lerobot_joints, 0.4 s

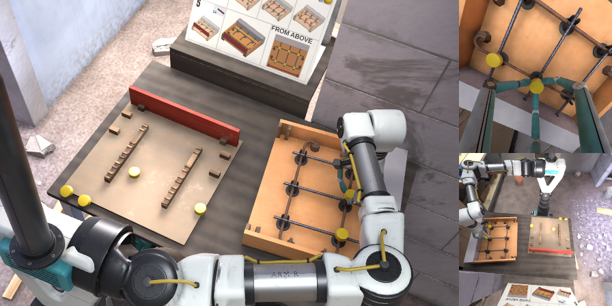R joints 124 73 -121 99 97 -85 20, 546 -516 96, 0 0 -100, 100 7 0, 26, tips 0 -17 198, 18 11 199, -17 10 199. Torso joints 280. Base. Camera -236 -400 1243, 55 16 -82, 37 -93 6
{"j1.pos": 123.6, "j2.pos": 73.0, "j3.pos": -121.0, "j4.pos": 99.3, "j5.pos": 96.7, "j6.pos": -84.9, "j7.pos": 19.5, "grip.pos": 15, "thumb_x.pos": 0.0, "thumb_y.pos": -17.4, "thumb_z.pos": 198.5, "index_x.pos": 17.9, "index_y.pos": 10.7, "index_z.pos": 199.1, "middle_x.pos": -17.2, "middle_y.pos": 10.3, "middle_z.pos": 198.9, "t1.pos": 280.2, "forward.pos": 0.0, "left.pos": 0.0, "turn_left.pos": 0.0}

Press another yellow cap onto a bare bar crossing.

{"j1.pos": 121.8, "j2.pos": 73.1, "j3.pos": -121.2, "j4.pos": 99.4, "j5.pos": 95.9, "j6.pos": -83.0, "j7.pos": 19.6, "grip.pos": 7, "thumb_x.pos": 0.0, "thumb_y.pos": -10.4, "thumb_z.pos": 196.5, "index_x.pos": 2.5, "index_y.pos": 3.9, "index_z.pos": 194.1, "middle_x.pos": -1.3, "middle_y.pos": 5.2, "middle_z.pos": 193.9, "t1.pos": 280.2, "forward.pos": -0.1, "left.pos": -0.1, "turn_left.pos": 0.0}
